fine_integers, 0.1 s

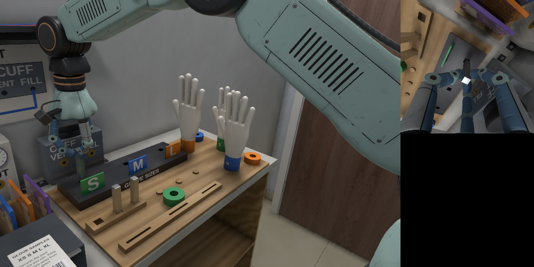R 616 58 114, 1 0 -100, 99 -11 1, 12, tips 0 -15 145, 12 7 145, -12 7 145. Camera 83 372 424, 50 -77 -40, -82 -57 7
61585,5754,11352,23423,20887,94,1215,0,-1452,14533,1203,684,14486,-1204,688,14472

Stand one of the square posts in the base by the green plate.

61664,5875,10752,23605,20865,62,0,0,-570,14142,-77,-15,13743,91,-1,13748
